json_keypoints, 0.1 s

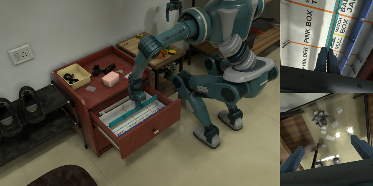R 604 -130 598, -1 0 -100, -1 -100 0, 110. L 140 528 387, 0 0 -100, -100 -9 0, 4. Base. Camera -805 1071 1386, 66 -40 -64, -56 -83 -7
{"right": {"points": [604.5, -129.8, 717.8, 604.2, -65.3, 597.6, 603.4, -195.3, 598.1]}, "left": {"points": [140.2, 528.1, 506.9, 128.1, 526.4, 386.9, 152.2, 528.6, 386.8]}, "base": [0.0, 0.0, 0.000]}

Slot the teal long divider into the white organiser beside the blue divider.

{"right": {"points": [604.5, -129.7, 717.9, 604.2, -65.2, 597.7, 603.5, -195.2, 598.2]}, "left": {"points": [138.9, 526.7, 496.6, 128.8, 525.2, 376.7, 148.9, 527.2, 376.6]}, "base": [0.1, 0.0, 0.000]}
